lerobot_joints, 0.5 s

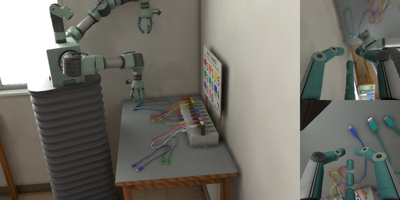R joints 83 -8 -113 67 118 -81 92, 475 101 86, -5 -2 -100, 99 12 -6, 24, tips 0 -20 147, 17 10 147, -17 10 146. L joints 129 11 -132 43 -84 123 -110, 600 178 528, 0 0 -100, 0 -100 0, 30, tips 0 23 147, 20 -11 147, -20 -11 147. Torso joints 443. Camera -118 -1737 902, 32 86 -39, 93 -37 -7
{"right_j1.pos": 83.2, "right_j2.pos": -8.3, "right_j3.pos": -113.4, "right_j4.pos": 67.4, "right_j5.pos": 118.1, "right_j6.pos": -81.2, "right_j7.pos": 91.9, "right_grip.pos": 17, "right_thumb_x.pos": 0.0, "right_thumb_y.pos": -20.1, "right_thumb_z.pos": 146.5, "right_index_x.pos": 17.4, "right_index_y.pos": 9.9, "right_index_z.pos": 146.7, "right_middle_x.pos": -16.9, "right_middle_y.pos": 10.0, "right_middle_z.pos": 146.5, "left_j1.pos": 129.2, "left_j2.pos": 10.5, "left_j3.pos": -131.7, "left_j4.pos": 43.5, "left_j5.pos": -84.0, "left_j6.pos": 122.5, "left_j7.pos": -110.2, "left_grip.pos": 21, "left_thumb_x.pos": 0.0, "left_thumb_y.pos": 22.8, "left_thumb_z.pos": 146.9, "left_index_x.pos": 19.6, "left_index_y.pos": -11.3, "left_index_z.pos": 146.7, "left_middle_x.pos": -19.9, "left_middle_y.pos": -11.5, "left_middle_z.pos": 146.6, "t1.pos": 442.7}

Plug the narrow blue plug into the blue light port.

{"right_j1.pos": 80.7, "right_j2.pos": -12.2, "right_j3.pos": -118.6, "right_j4.pos": 67.1, "right_j5.pos": 109.5, "right_j6.pos": -72.8, "right_j7.pos": 112.7, "right_grip.pos": 17, "right_thumb_x.pos": 0.0, "right_thumb_y.pos": -20.2, "right_thumb_z.pos": 146.5, "right_index_x.pos": 17.6, "right_index_y.pos": 10.1, "right_index_z.pos": 146.8, "right_middle_x.pos": -16.4, "right_middle_y.pos": 9.8, "right_middle_z.pos": 146.0, "left_j1.pos": 129.2, "left_j2.pos": 10.4, "left_j3.pos": -131.7, "left_j4.pos": 43.3, "left_j5.pos": -84.0, "left_j6.pos": 122.6, "left_j7.pos": -110.2, "left_grip.pos": 21, "left_thumb_x.pos": 0.0, "left_thumb_y.pos": 23.0, "left_thumb_z.pos": 146.5, "left_index_x.pos": 20.2, "left_index_y.pos": -11.8, "left_index_z.pos": 146.7, "left_middle_x.pos": -20.1, "left_middle_y.pos": -11.8, "left_middle_z.pos": 146.7, "t1.pos": 442.6}
